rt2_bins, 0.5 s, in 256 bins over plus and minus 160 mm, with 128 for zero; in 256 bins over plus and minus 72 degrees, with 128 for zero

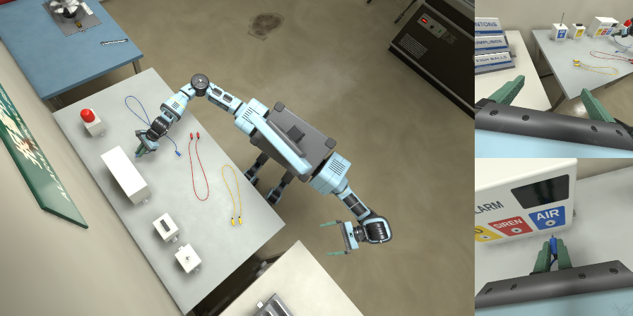R 599 -600 881, 71 -15 -69, -21 -98 1, 13. L 399 383 1055, 60 -60 -53, -70 -71 0, 110. Base. Camera 861 48 2186, -41 -16 -90, -61 78 13

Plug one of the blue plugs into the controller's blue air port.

0 140 125 127 128 128 127 255 128 128 128 128 128 128 0 128 128 128
